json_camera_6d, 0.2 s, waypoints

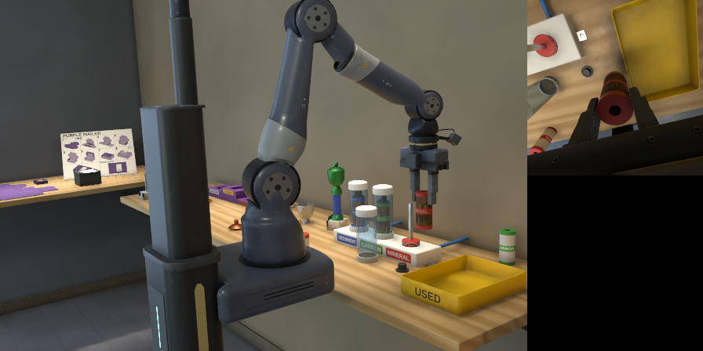R 388 54 1355, 5 98 17, 54 12 -83, 40. Base. Camera 503, -5 -99 -16
{"arm": {"position": [0.388, 0.054, 1.355], "rotation": [0.841, -0.139, 0.523, 0.539, 0.118, -0.834], "gripper": 0.040}, "base": [0.000, 0.000, 0.000]}

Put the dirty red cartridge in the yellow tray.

{"arm": {"position": [0.386, 0.094, 1.309], "rotation": [0.841, -0.135, 0.524, 0.539, 0.112, -0.835], "gripper": 0.035}, "base": [0.000, 0.000, 0.000]}
